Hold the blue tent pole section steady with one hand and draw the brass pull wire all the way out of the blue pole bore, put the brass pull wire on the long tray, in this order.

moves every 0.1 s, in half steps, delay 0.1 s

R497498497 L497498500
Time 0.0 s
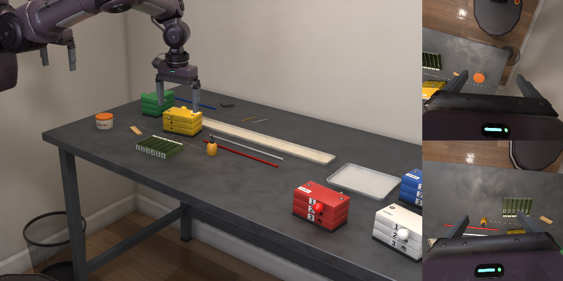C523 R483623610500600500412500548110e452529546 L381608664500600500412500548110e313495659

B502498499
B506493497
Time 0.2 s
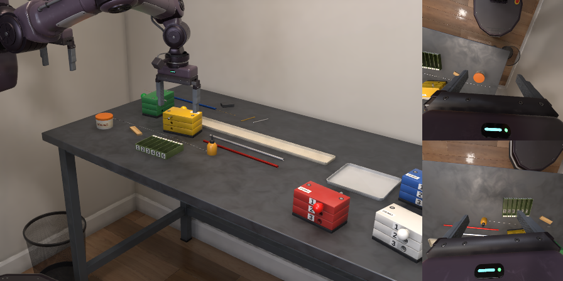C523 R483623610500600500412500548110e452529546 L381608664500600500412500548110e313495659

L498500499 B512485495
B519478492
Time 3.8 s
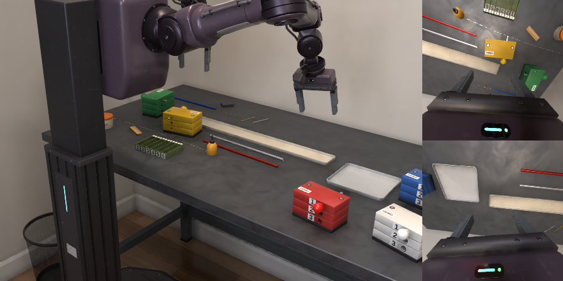C523 R585623608524596517414513549088e544533530 L491613683500600500409500541086e427497680

R492498560515480474500 L472520569500472500500e478538563
R489498560516478472493 L472520569500472500493e476542562
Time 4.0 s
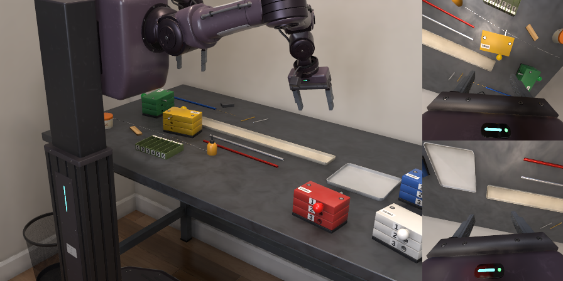C523 R585623615532592524412520543082e544534530 L488616690500600500405500531079e424500687

R489496560516478472500 L471520567501470498500e474544559
R490494559516480472494 L471518567503470499493e473546556
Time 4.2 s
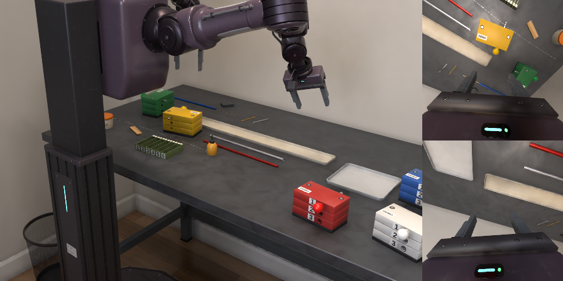C523 R584624620537588530411525538075e545536530 L486618696500600499403500523072e421505694

R488494558518480473500 L471518567502472501500e473550551
R487496559517480475494 L473518568500472500494e473552547
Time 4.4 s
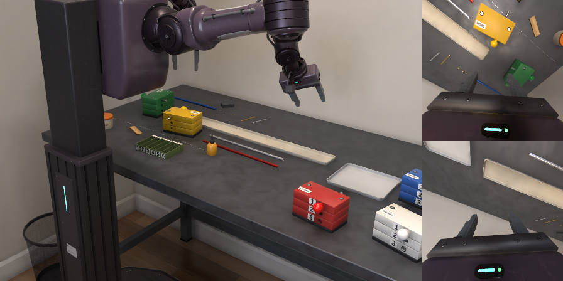C523 R583623628545580541411534531069e546539530 L483620705500600500400500508065e417510700

R489496560515480474500 L473520568500472500500e472552542
R487496559516478472493 L470520568500470500496e474552538
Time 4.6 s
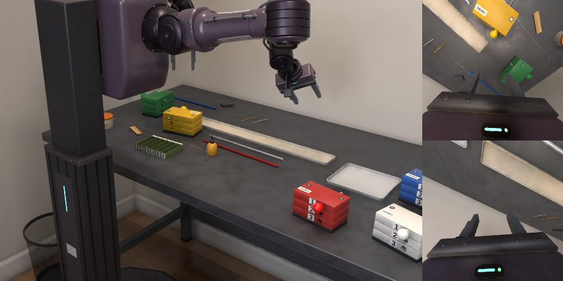C523 R582623633548574547412539528063e547543530 L481622711500600499400500500059e413516705

R485494558516478472500 L471518567502470501500e476552535
R483492559516480472495 L471518567503472499496e482542524
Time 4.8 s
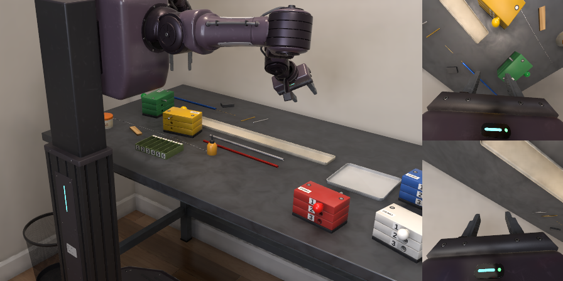C523 R581623642552564557415549522056e548549530 L477625721500600499401500486055e410521710

R478496559512482470500 L471520567500472500500e486536517
R471496559509484468496 L473518568500470500497e487538518
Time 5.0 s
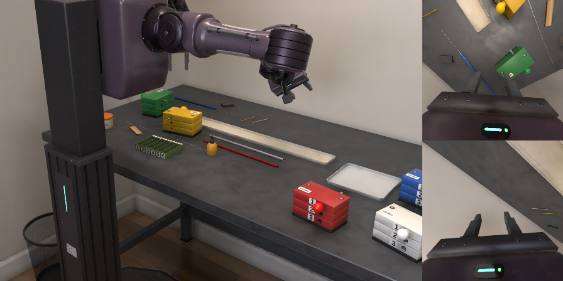C523 R579622649554555564420556519051e548559529 L474627728500600500403500475051e407526713

R461496565505486466500 L473518568500470500500e494534515
R451498566502488464496 L470520568500472500496
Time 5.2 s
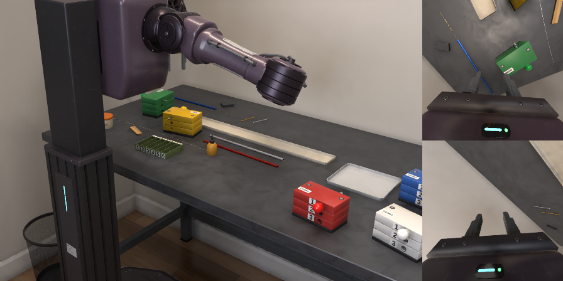C523 R577622654555549567424563517047e546577528 L472629734500600499406500467048e405530715

R442500566497490464500 L470520568503472499500
R438500564496492463500 L473520568503472499497
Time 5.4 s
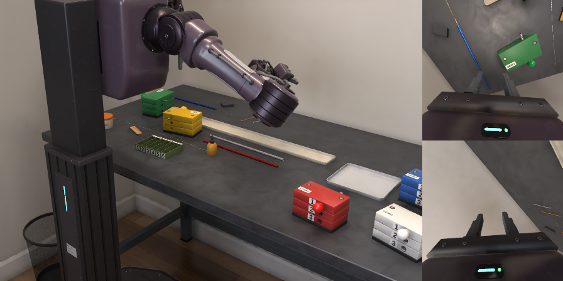C523 R572622661558541570432572514043e543591533 L469631742500600499410499456044e405533716

R437500563496494463500 L473520568500472500500
R438500561496494463494 L474518566500470500496e515536511
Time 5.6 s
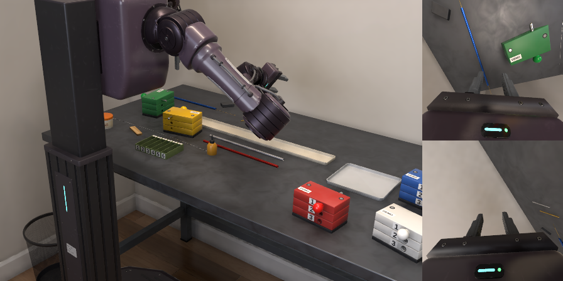C523 R564623671561533572444583510043e540603541 L466634752500600500417500444041e405535717

R439500562496494463500 L474518566503470499500e515538511
R440500560496494463500 L472524565503472499497
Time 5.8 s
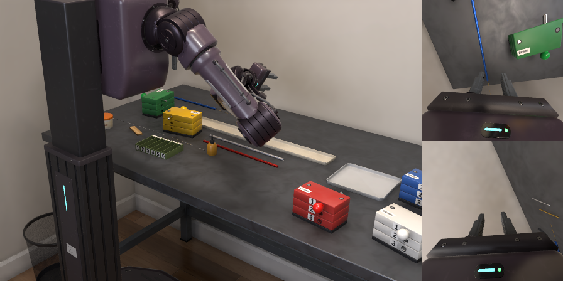C523 R557623678564526573456590507037e537612551 L463636759500600499424500435037e406539718

R439500560497494464500 L476538558500476500500
R439502560497492464494 L480554548500478500500
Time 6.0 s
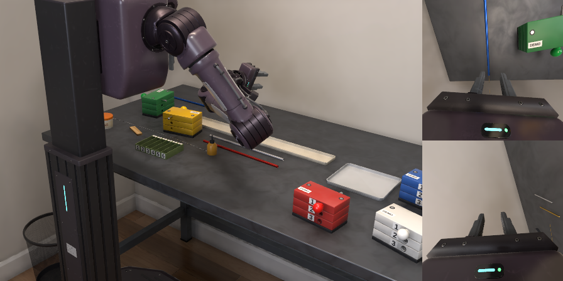C523 R550623685565518574469595504037e533618561 L460640767500600500431500427034e407542718

R438502561496492466500 L488566530502486501500
R440500558498492467500 L494570510503494499500
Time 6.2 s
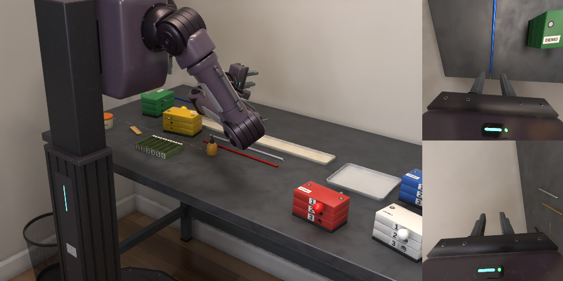C523 R543623692564510576482598502031e529622569 L458647772500600499437500422034e411547719

R452500544499494474500 L497556501
R464500530499496481500 L499536497
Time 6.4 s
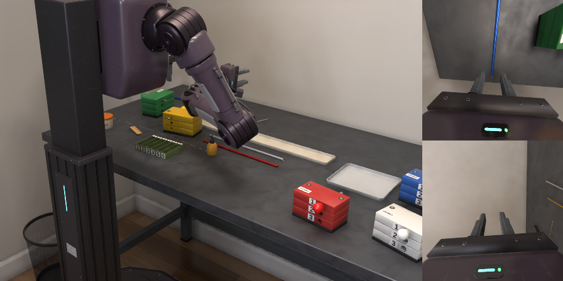C523 R537624699563503578494600501031e525624576 L458655773500600500438500421034e413552719

R483498513499498490500 L501516494
L502502497500500500500
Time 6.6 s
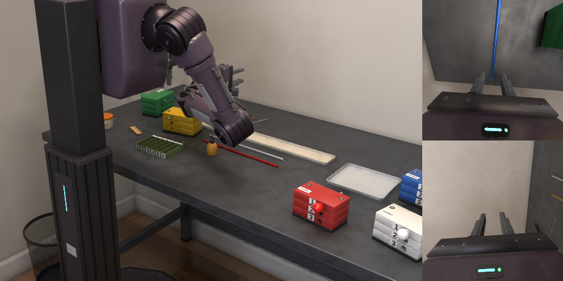C523 R533624702562500578500600500031e522625580 L458658773500600500438500421034e413555719

hold
R499500497
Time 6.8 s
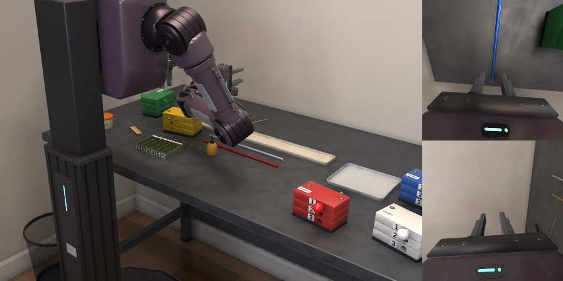C523 R533624702562500578500600500031e522625581 L458658773500600500438500421034e414556719

hold
hold
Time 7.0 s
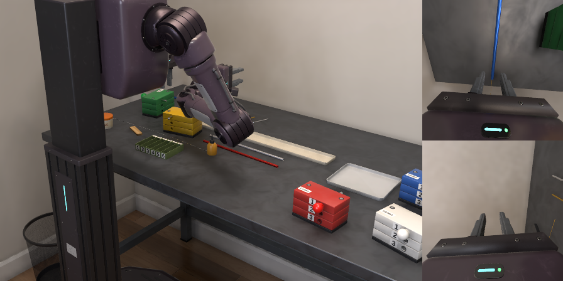C523 R533624702562500578500600500031e522625581 L458658773500600500438500421034e414556719

R500498496 L497498494
L498496492
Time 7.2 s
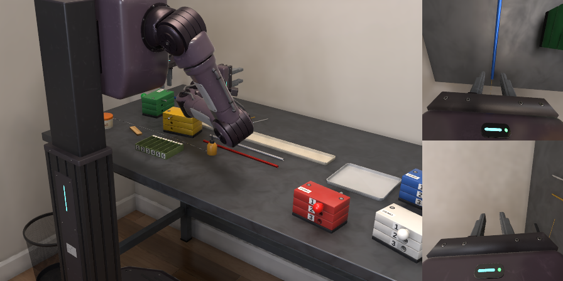C523 R533624702562500578500600500031e522625581 L458658773500600500438500421034e414556719

R500498496
hold
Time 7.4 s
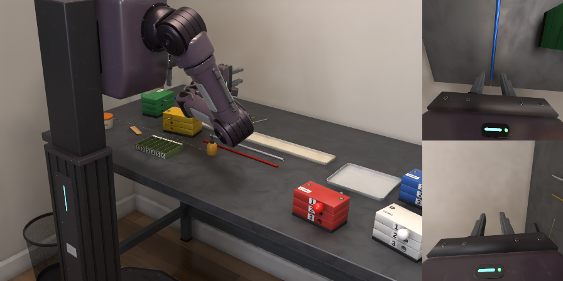C523 R533624702562500578500600500031e522625581 L458658772500600500438500421034e413555719

hold
L499518497500500500489
L501538498500502500486
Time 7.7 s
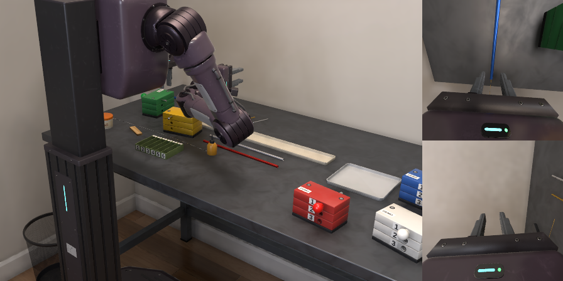C523 R533624702562500578500600500031e522625581 L458658772500600500438500421034e413555719

L501544498
L502538497502500501500
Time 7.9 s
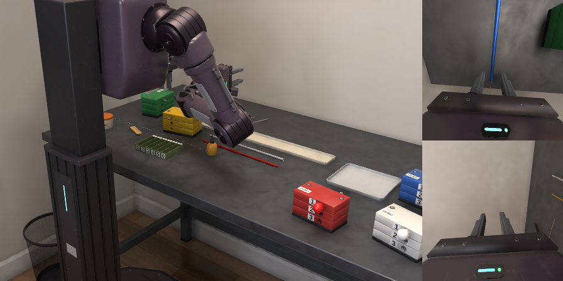C523 R533624702562500578500600500031e522625581 L458663773500600500438500422034e415558719

L498520495
L499502497
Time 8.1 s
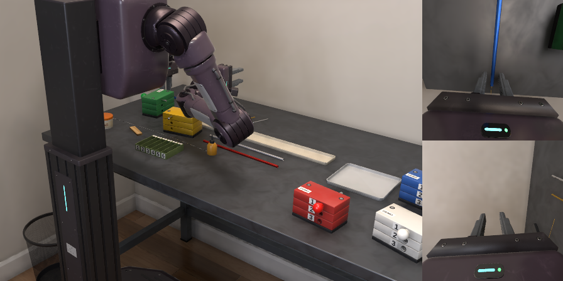C523 R533624702562500578500600500031e522625581 L458667773500600500438500422020e417561719

L499496497
L500498496500500500480
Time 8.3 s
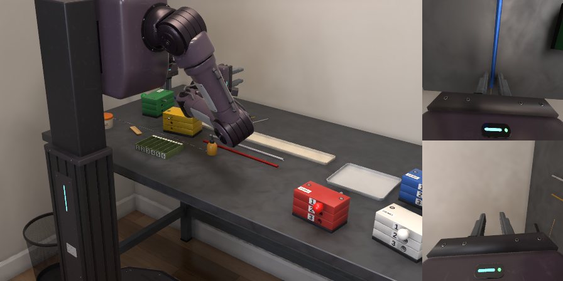C523 R533624702562500578500600500031e522625581 L458668773500600500438500422020e417562719

hold
hold
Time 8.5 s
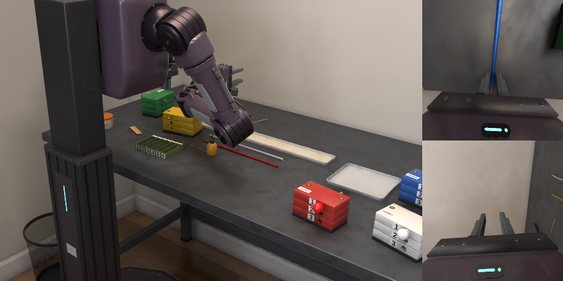C523 R533624702562500578500600500031e522625581 L458668773500600500438500422008e417562719

hold
L498498496
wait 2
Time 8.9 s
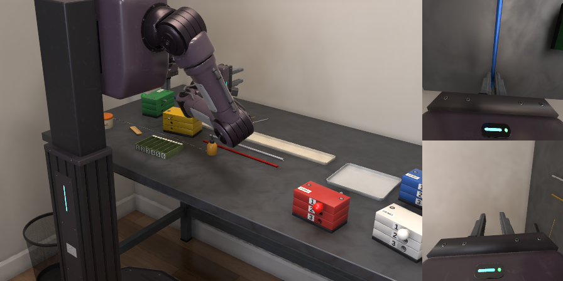C523 R533624702562500578500600500031e522625581 L458668773500600500438500422008e417562719

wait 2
L500476496
L503448495
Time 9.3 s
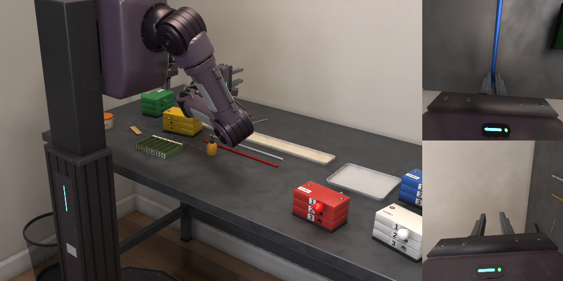C523 R533624702562500578500600500031e522625581 L458668773500600500438500422008e417562719

L504418493
L503400490
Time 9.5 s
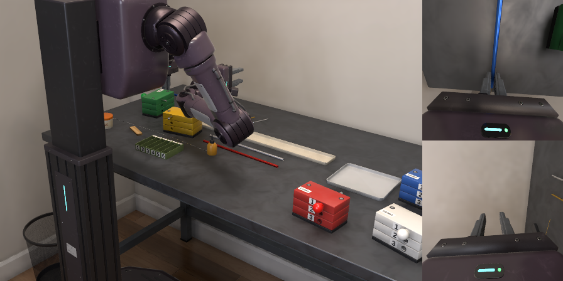C523 R533624702562500578500600500031e522625581 L458663773500600500438500422008e415558719

L509392489
L516392484
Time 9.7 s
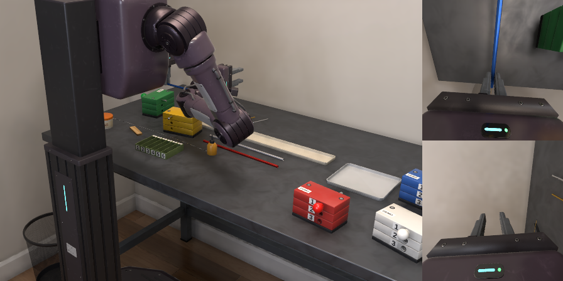C523 R533624702562500578500600500031e522625581 L459652772500600501438500422008e412551719

L529398473
L539410464
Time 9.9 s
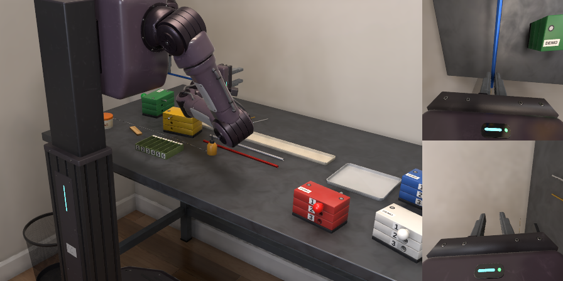C523 R533624702562500578500600500031e522625581 L460643771500600501438500422008e411545719

L538430466
L528452475
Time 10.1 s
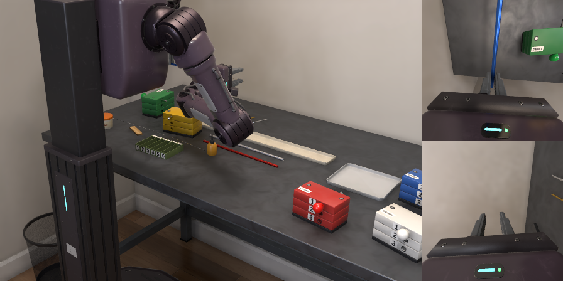C523 R533624702562500578500600500031e522625581 L463632768500600500438500422008e411540717

R499498497 L515476486
hold
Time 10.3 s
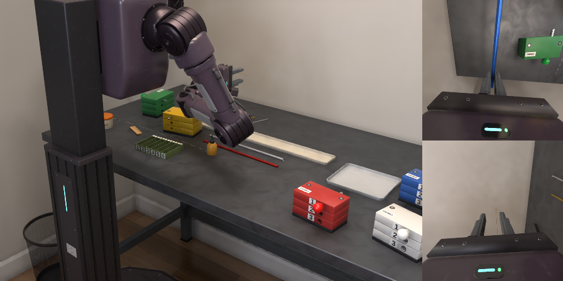C523 R533624702562500578500600500031e522625581 L468625765500600500438500422008e412537716

hold
hold
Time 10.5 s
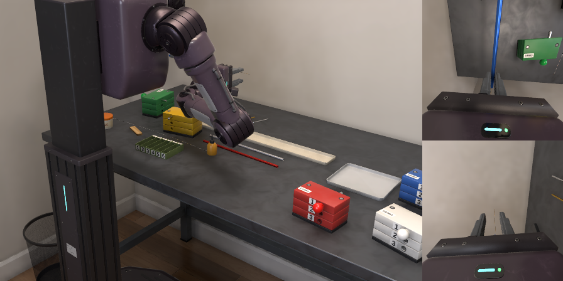C523 R533624702562500578500600500031e522625581 L468624764500600500438500422008e413537716

R508502514500500500490 L500498496
R517506530500500500487
